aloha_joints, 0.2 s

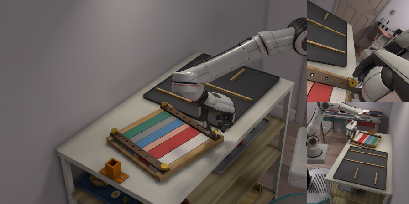R joints -30 23 91 -58 130 116, 472 163 77, -1 -2 -100, -69 -73 2, 32, tips 21 40 177, 34 93 178, 9 93 178, -14 57 94, -31 56 83. Torso joints 378. Base. Camera 140 1529 1132, 33 -77 -55, -93 -36 -4
[-0.515, 0.393, 1.580, -1.017, 2.278, 2.033, 0.23, 0.021, 0.040, 0.177, 0.034, 0.093, 0.178, 0.009, 0.093, 0.178, -0.014, 0.057, 0.094, -0.031, 0.056, 0.083, 0.378, 0.000, 0.000, 0.000]

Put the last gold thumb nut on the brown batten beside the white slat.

[-0.520, 0.396, 1.575, -1.038, 2.297, 2.015, 0.24, 0.021, 0.040, 0.177, 0.034, 0.094, 0.178, 0.009, 0.093, 0.178, -0.014, 0.057, 0.094, -0.030, 0.055, 0.084, 0.378, 0.000, 0.000, 0.000]
